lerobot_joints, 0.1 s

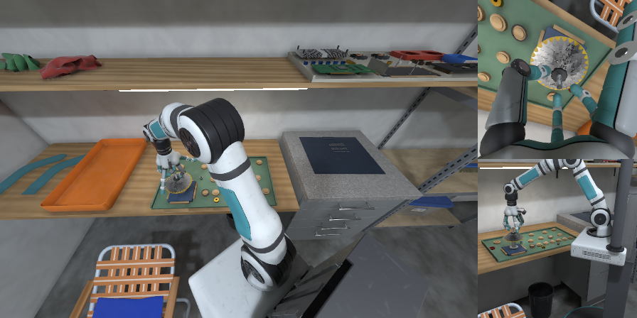R joints -10 24 98 0 59 -16, 596 92 174, -1 -1 -100, 89 45 -1, 48, tips 0 -31 146, 112 -37 130, 19 26 146, -19 26 146, -110 -36 132. Torso joints 632. Base. Camera 8 139 781, 57 -42 -71, -59 -81 0
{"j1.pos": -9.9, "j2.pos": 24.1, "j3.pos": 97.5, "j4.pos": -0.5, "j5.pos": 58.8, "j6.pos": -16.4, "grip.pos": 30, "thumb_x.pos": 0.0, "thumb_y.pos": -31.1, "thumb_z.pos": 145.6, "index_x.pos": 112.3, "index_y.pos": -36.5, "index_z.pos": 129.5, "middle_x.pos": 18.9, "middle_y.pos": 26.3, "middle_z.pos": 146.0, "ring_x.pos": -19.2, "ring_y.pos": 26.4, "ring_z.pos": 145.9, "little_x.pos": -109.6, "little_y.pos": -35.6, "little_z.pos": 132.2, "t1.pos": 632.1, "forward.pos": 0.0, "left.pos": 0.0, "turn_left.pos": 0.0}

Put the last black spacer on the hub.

{"j1.pos": -9.4, "j2.pos": 21.9, "j3.pos": 98.0, "j4.pos": -0.6, "j5.pos": 60.6, "j6.pos": -25.9, "grip.pos": 31, "thumb_x.pos": 0.0, "thumb_y.pos": -33.1, "thumb_z.pos": 146.6, "index_x.pos": 113.0, "index_y.pos": -36.6, "index_z.pos": 129.8, "middle_x.pos": 19.4, "middle_y.pos": 26.5, "middle_z.pos": 146.0, "ring_x.pos": -19.2, "ring_y.pos": 26.4, "ring_z.pos": 146.9, "little_x.pos": -112.6, "little_y.pos": -36.6, "little_z.pos": 130.2, "t1.pos": 632.1, "forward.pos": 0.1, "left.pos": 0.0, "turn_left.pos": 0.0}
